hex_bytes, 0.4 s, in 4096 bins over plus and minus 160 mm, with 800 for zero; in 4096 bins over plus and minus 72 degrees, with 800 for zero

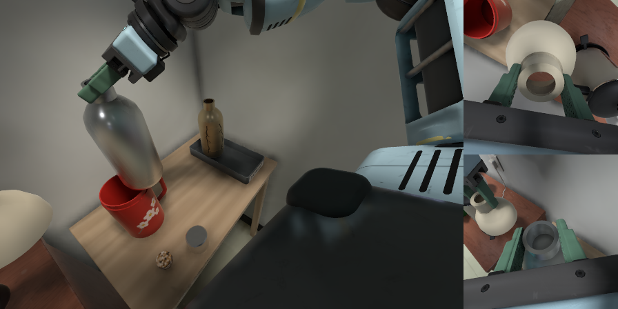R -227 128 292, -82 53 -20, -24 -1 97, 42. L -348 197 116, 0 100 -1, -25 -1 -97, 52. Base. Camera 566, 0 70 72, 100 0 0

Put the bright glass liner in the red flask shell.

96C7CBA588808007B8AA1800800800800800800A4C800800800
